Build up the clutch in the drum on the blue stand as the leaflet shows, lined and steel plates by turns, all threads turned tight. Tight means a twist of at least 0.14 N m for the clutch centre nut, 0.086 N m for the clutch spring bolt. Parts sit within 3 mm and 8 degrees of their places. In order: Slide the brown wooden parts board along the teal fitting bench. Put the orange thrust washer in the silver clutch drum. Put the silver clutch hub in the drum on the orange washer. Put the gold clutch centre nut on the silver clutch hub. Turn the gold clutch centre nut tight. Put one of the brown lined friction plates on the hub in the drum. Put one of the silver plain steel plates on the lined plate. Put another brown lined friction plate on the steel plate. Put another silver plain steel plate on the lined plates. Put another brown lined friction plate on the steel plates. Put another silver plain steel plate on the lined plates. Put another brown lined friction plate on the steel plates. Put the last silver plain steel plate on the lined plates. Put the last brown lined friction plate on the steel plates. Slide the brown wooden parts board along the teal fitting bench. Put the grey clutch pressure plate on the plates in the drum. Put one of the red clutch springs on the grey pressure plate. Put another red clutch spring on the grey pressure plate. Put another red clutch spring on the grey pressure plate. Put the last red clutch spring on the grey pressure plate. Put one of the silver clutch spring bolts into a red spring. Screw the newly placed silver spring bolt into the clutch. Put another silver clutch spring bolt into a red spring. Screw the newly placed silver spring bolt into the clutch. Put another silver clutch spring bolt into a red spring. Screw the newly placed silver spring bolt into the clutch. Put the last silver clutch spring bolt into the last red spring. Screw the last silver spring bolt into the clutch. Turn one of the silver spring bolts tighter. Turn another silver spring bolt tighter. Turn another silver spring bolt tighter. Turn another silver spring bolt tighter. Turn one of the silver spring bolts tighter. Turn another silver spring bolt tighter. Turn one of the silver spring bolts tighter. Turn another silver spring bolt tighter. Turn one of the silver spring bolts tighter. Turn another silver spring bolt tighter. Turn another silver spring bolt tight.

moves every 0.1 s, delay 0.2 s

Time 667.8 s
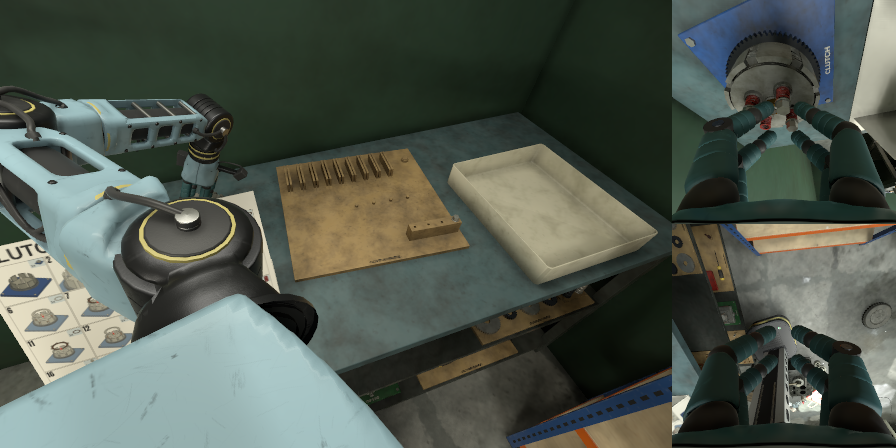C549 R616591227500600500525500403015t519484631i519515631m481516631r481484631e597548154 L419628383462592492514497401020t519518631i519482631m481483631r481517631e416548322 E558549

L505499493500418500500m500499500e513513516
L506498494500417500500r500501500e509510512
L507498495500417500500e503511504
L508498498500417500500
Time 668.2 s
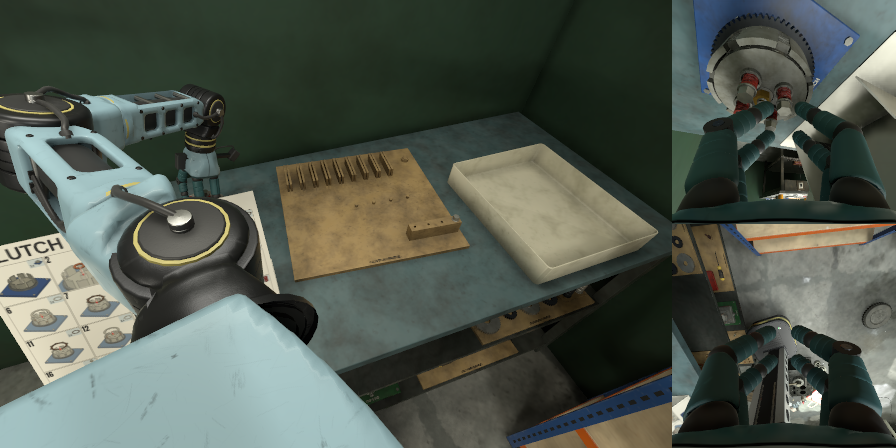C549 R615590226500600500525500403015t519484631i519515631m481516631r481484631e597548153 L421628380481592467583497445021t519519631i519482631m481482631r481518631e419552327 E558549

L508499499500417500500
L507499501500417500500
L506499502500417500500e480507471
L505498504500417499500
